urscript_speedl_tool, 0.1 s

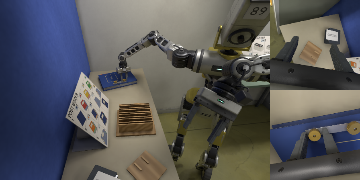R -108 677 1096, 0 100 0, -92 0 -40, 32. L 182 361 282, -50 75 -44, -85 -32 42, 70. Base. Camera 1540, -1 59 81, 100 2 0

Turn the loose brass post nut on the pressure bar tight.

speedl(in_tool([0.000, 0.000, 0.000, 0.00, 0.00, -1.93]), a=5) # right
rq_move(180) # right
speedl(in_tool([0.000, 0.000, 0.000, 0.00, 0.00, 0.00]), a=5) # left
rq_move(93) # left
set_base([0.000, 0.000, 0.00])
